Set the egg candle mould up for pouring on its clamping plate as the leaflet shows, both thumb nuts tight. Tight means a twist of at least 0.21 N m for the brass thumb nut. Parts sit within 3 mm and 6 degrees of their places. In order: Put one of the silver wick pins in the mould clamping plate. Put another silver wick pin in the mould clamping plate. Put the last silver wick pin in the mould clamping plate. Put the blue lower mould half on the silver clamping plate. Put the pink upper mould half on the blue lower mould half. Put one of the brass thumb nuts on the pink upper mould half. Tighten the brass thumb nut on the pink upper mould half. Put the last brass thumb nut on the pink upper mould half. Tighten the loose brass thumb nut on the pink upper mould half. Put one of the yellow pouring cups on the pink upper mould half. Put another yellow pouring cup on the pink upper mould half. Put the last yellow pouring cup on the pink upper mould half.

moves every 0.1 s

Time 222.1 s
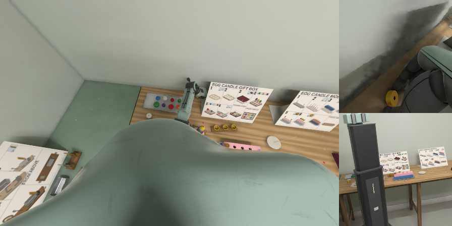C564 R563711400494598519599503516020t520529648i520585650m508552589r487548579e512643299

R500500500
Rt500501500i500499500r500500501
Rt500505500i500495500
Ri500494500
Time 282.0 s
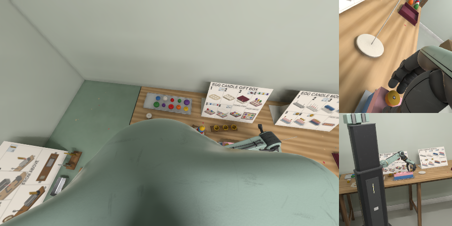C564 R650691278499600499599500483035t520529649i531583650m508583650r487549579e538649258

R500501499501469500500
R500501499501469500500
R500500500501469500500
R500500500502469500500
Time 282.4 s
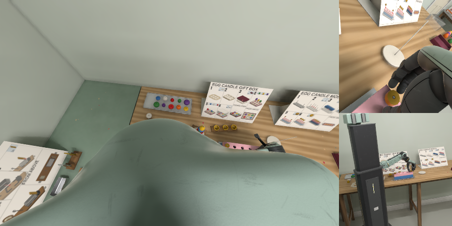C564 R650691278500600499595500531035t520529649i531583650m508583650r487548579e539649253

R500501500502469501500
R500500500501468501500
R501500500501468500500
R501500500501466501500
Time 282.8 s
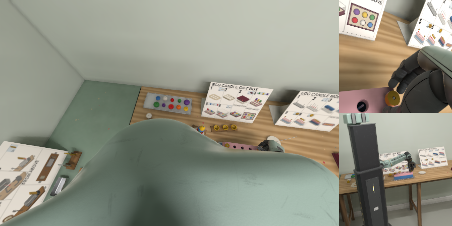C564 R650691278501600499569500572035t520529649i531583650m508583650r487548579e547645249

R500500500501464501500
R500500500501464501500t500503500i500498500m500498500
R500499500500467501500t500505500i500495500m500495500
R500499500500470501500t500505500
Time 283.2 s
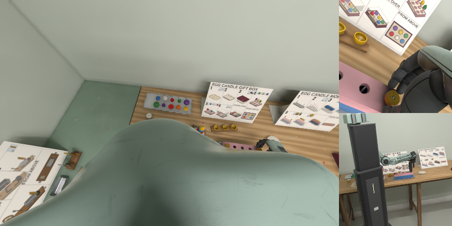C564 R650691278501600500522500597031t520531649i531581650m508581650r487548579e562634247

R499499500501471501500t500505500i500498500m500495500
R499499500501474501500t500504500i500502500m500495500
R500500500500479501500t499499500i500502500m500495500
R500500500500487501500m500495500
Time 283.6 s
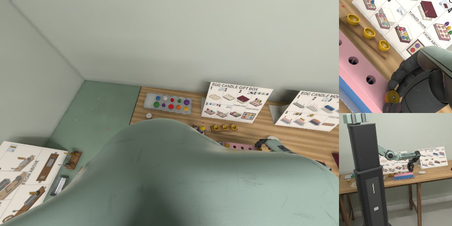C564 R650691278500600500483500599024t521535649i531580650m508576650r487548579e575621248

Rt499502500i500499500m500499500
R499500500499505500500t500512497i499495499m499496498r500500498
R499500500499513500500t501519495i499491498m499493497r500500496
R499500500500521500500t502522493i499490497m499491495
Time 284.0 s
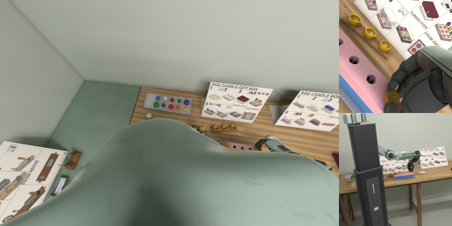C564 R650691278500600500488500599019t519537648i530576649m508574650r487548578e573623247

R499500501501526500500m500491496r500500496
R499499501500528500500t503520494i499493498m500490496r500500497
R499499501500530500500r500500497
R499499501500533500500r500501497
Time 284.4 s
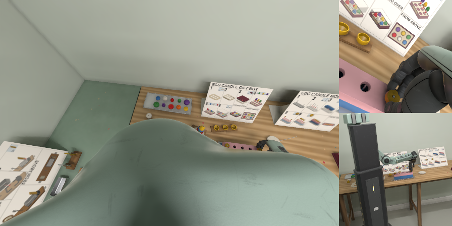C564 R650691278499600500530501595017t519538648i531575649m508573649r487548573e560636247

R499499501500536500500i499493498r500501497
R499500502500537500500
R500500502500535499500t504520494r500501497
R500499502500533499500
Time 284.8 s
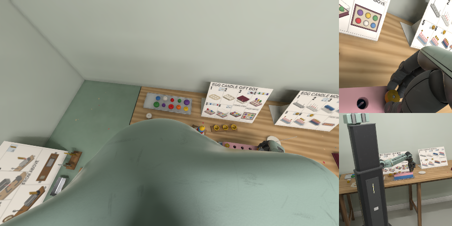C564 R650692278499600500575501566017t519538648i531575649m508573649r487550570e546645249

R500499502500532499500
R500500502500532499500r500502499
R500500502500532500500
R500499502500531500500
